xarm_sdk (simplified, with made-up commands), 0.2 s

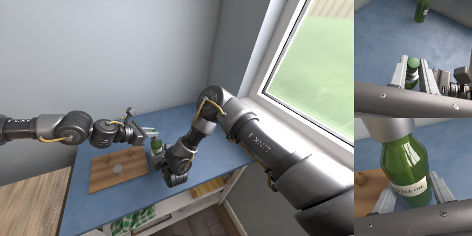R 545 41 40, 87 36 -34, 38 -92 0, 55. L 542 44 173, 45 -70 -55, -84 -54 -1, 21. Camera 132 -10 607, 75 -9 -66, -12 -99 0
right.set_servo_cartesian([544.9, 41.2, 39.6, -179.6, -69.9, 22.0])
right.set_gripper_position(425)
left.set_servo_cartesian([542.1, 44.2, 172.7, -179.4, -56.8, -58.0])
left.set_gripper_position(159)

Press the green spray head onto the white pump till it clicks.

right.set_servo_cartesian([544.8, 41.6, 39.7, -180.2, -70.1, 22.6])
right.set_gripper_position(351)
left.set_servo_cartesian([540.0, 45.7, 156.2, -180.0, -55.0, -57.8])
left.set_gripper_position(0)
